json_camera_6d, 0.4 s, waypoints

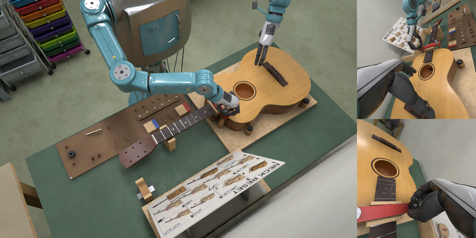R 193 -33 1053, 0 46 89, 99 15 -7, 21, tips 15 28 124, 25 63 125, 6 65 125. L 349 -287 1107, 0 45 90, 23 -87 43, 96, tips 15 12 123, 21 -106 124, 4 -106 125. Base. Camera 1089, 0 -45 -89
{"right": {"position": [0.193, -0.033, 1.053], "rotation": [0.167, -0.874, 0.456, 0.986, 0.150, -0.074], "gripper": 0.021, "thumb": [0.015, 0.028, 0.124], "index": [0.025, 0.063, 0.125], "middle": [0.006, 0.065, 0.125]}, "left": {"position": [0.349, -0.287, 1.107], "rotation": [-0.972, -0.210, 0.104, 0.234, -0.870, 0.433], "gripper": 0.096, "thumb": [0.015, 0.012, 0.123], "index": [0.021, -0.106, 0.124], "middle": [0.004, -0.106, 0.125]}, "base": [0.000, 0.000, 0.000]}

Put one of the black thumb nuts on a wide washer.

{"right": {"position": [0.194, -0.033, 1.054], "rotation": [0.796, -0.534, 0.284, 0.605, 0.713, -0.356], "gripper": 0.006, "thumb": [0.017, 0.047, 0.118], "index": [0.023, 0.054, 0.122], "middle": [0.006, 0.056, 0.121]}, "left": {"position": [0.349, -0.287, 1.107], "rotation": [-0.972, -0.210, 0.104, 0.234, -0.871, 0.433], "gripper": 0.096, "thumb": [0.015, 0.012, 0.123], "index": [0.021, -0.106, 0.124], "middle": [0.004, -0.106, 0.125]}, "base": [0.000, 0.000, 0.000]}
